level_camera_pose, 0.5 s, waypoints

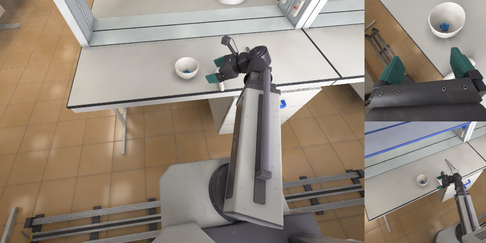R 137 505 527, -72 62 33, 41 0 91, 94. Camera 663, 0 88 48, 100 0 0
R534626382428562533541500591094

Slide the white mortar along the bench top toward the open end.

R534640382427560533541500591094
